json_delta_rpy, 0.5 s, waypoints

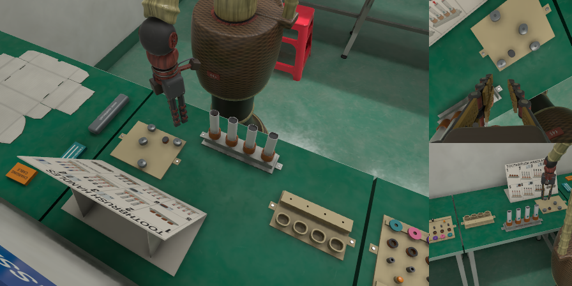R 515 55 162, -1 1 -100, -47 -88 0, 30. Base. Camera 895 423 787, -47 -29 -84, -50 86 -2

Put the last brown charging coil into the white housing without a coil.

{"arm": {"position": {"x": 25.2, "y": -57.4, "z": -87.2}, "rotation": {"roll": -0.1, "pitch": -0.3, "yaw": 32.5}}, "base": {"forward": 0.1, "left": 0.1, "turn_left": 0.0}}
